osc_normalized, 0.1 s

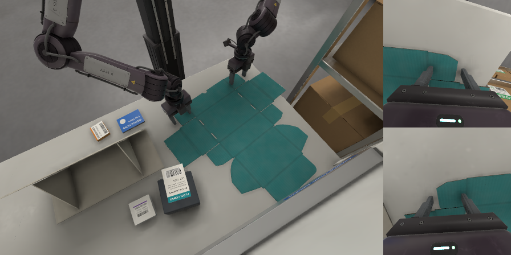R 334 -197 15, 8 5 -100, 0 100 5, 70. L 333 132 15, 7 -5 -100, 0 100 -5, 70. Base. Camera 710 -378 734, -38 23 -90, 61 79 -6

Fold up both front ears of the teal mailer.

[0.000, 0.000, 0.000, 0.000, 0.000, 0.000, -0.27, 0.000, 0.000, 0.000, 0.000, 0.000, 0.000, -0.27, 0.000, 0.000, 0.000]
